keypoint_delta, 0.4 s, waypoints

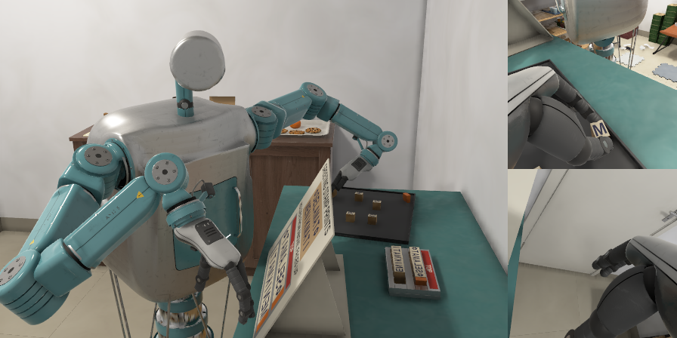R -65 473 732, 0 100 0, 71 0 -71, 96, tips 15 -12 123, 21 106 124, 4 106 125. L 245 609 1567, -49 81 32, 54 0 84, 9, tips 15 -30 124, 15 -63 125, 7 -44 66. Base. Camera 650, -1 32 95, 100 3 0

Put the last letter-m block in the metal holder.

R500500500500500500500500500 L500460480495500493505500507t501485496i502515495m500499497 B500500500
